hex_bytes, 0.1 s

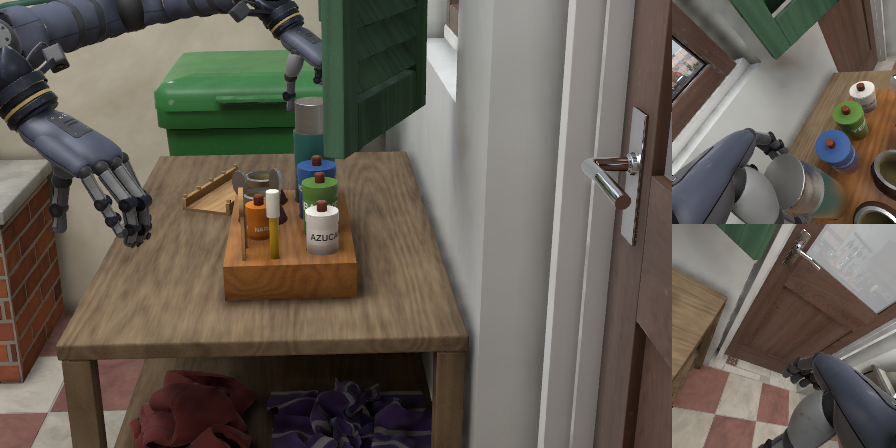R -268 361 975, 0 100 0, 96 0 -28, 87, tips 16 -4 125, 21 97 125, 4 98 125, -12 98 121, -28 98 106. L -41 369 1564, 0 100 1, -88 0 48, 78, tips 14 0 124, 24 -92 125, 6 -92 125, -10 -42 58, -22 -41 52. Base. Camera 1321, -1 35 94, 100 1 0

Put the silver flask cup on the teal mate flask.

80080080080080080018D8008008008008008008008008008008008008008008007F38037E2800800800247800800800800800800800800800800803811800800800800800800
